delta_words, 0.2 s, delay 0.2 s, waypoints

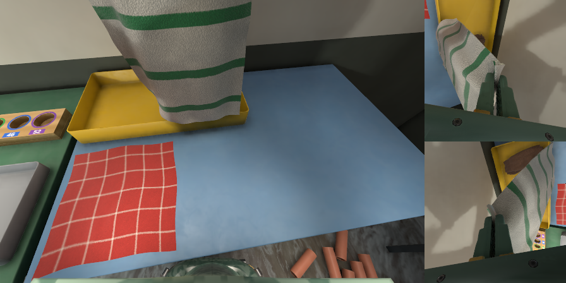R 47 -95 311, -25 81 54, 8 57 -82, 3. L -178 -68 292, 17 80 58, -8 -57 82, 6. Base. Camera 1204, 0 82 57, 100 0 0

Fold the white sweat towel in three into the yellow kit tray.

R right 2 down 1 tipaway 0 close 3 L left 3 down 1 away 1 tipaway 0 close 1 B489544512
